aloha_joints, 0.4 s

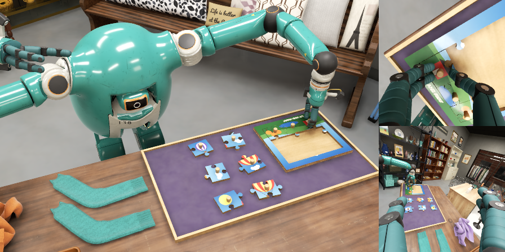R joints 44 88 51 119 -53 63 -107, 368 -234 439, 53 84 -12, 81 -46 36, 126, tips 0 -75 146, 12 74 147, -12 74 147. L joints 88 106 -64 91 -77 88 -28, 455 532 40, -4 3 -100, 80 -60 -4, 25, tips 0 22 146, 12 -21 147, -12 -21 147. Torso joints 377. Base. Camera 1187 -259 873, -69 31 -65, 42 91 -2
[1.542, 1.850, -1.122, 1.580, -1.337, 1.534, -0.492, 0.20, 0.000, 0.022, 0.146, 0.012, -0.021, 0.147, -0.012, -0.021, 0.147, 0.768, 1.531, 0.895, 2.070, -0.924, 1.108, -1.874, 1.00, 0.000, -0.075, 0.146, 0.012, 0.074, 0.147, -0.012, 0.074, 0.147, 0.377, 0.000, 0.000, 0.000]

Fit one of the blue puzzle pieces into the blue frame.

[1.559, 1.870, -1.100, 1.633, -1.373, 1.547, -0.439, 0.21, 0.000, 0.022, 0.146, 0.012, -0.021, 0.147, -0.012, -0.022, 0.147, 0.768, 1.530, 0.896, 2.070, -0.924, 1.109, -1.874, 1.00, 0.000, -0.075, 0.146, 0.012, 0.074, 0.147, -0.012, 0.074, 0.147, 0.377, 0.000, 0.000, 0.000]
